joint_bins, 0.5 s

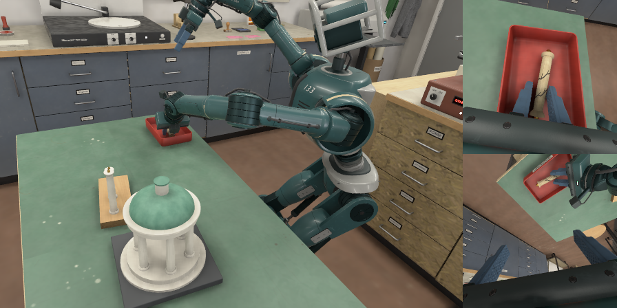R joints 135 22 -106 70 -70 82 -143, 568 -106 321, 50 9 -86, -17 99 0, 110. L joints 104 20 -117 76 -53 37 -28, 589 -11 22, 23 -57 -78, -92 -39 1, 26. Torso joints 268. Base. Camera 390 1081 595, -3 -86 -51, -100 -1 8

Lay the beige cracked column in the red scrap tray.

128 128 128 128 128 128 128 255 145 136 132 138 131 140 136 59 128 128 128 128
